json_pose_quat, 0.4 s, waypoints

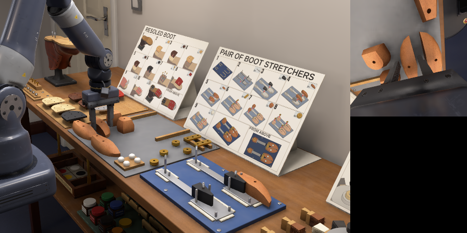R 419 118 23, 0 0 -100, -100 6 0, 49. Base. Camera -248 -1079 577, 59 72 -36, 78 -63 2
{"arm": {"position": [0.419, 0.118, 0.023], "rotation": [0.000, -0.687, 0.727, 0.001], "gripper": 0.049}, "base": [0.000, 0.000, 0.000]}

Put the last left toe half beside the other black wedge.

{"arm": {"position": [0.419, 0.118, 0.016], "rotation": [0.001, -0.687, 0.727, 0.000]}}
